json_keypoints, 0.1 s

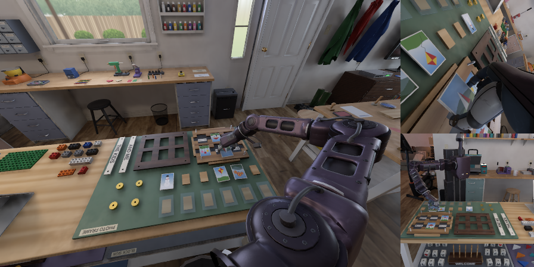R 379 -432 77, 20 -17 -97, 50 86 -5, 35, tips 13 7 104, 13 72 105, 5 36 57, -8 35 52, -18 34 47. Base. Camera 115 -57 567, 59 -48 -65, -63 -77 0
{"arm": {"points": [355.7, -411.6, 193.4, 365.7, -455.5, 78.8, 393.1, -408.1, 76.2], "thumb": [12.6, 6.5, 104.4], "index": [12.8, 71.5, 105.2], "middle": [5.1, 36.4, 57.4], "ring": [-7.9, 34.6, 51.6], "little": [-18.2, 34.0, 46.6]}, "base": [0.0, 0.0, 0.000]}

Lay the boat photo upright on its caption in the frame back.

{"arm": {"points": [362.4, -463.9, 192.5, 376.2, -505.6, 79.1, 396.5, -471.2, 76.0], "thumb": [12.6, 11.1, 104.5], "index": [12.8, 66.9, 105.1], "middle": [5.1, 36.4, 57.3], "ring": [-7.9, 34.7, 51.6], "little": [-18.1, 34.1, 46.5]}, "base": [0.0, 0.1, 0.000]}
